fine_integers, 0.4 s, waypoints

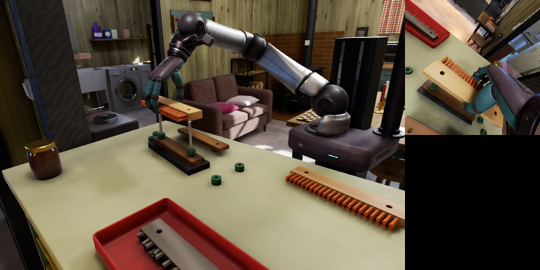R 583 -186 1118, -1 0 -100, 100 10 -1, 64, tips 15 7 124, 21 87 125, 4 86 125, -12 84 121, -28 82 109. Base. Camera 916 449 1294, -54 -77 -35, -81 59 -4
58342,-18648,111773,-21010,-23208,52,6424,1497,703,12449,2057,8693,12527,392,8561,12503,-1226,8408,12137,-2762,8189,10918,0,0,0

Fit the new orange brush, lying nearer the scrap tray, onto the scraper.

58436,-18719,109966,-21021,-23202,56,4921,1566,2893,12247,2097,7425,12426,408,7909,12410,-1187,8078,12123,-2760,8186,10918,8,1,3
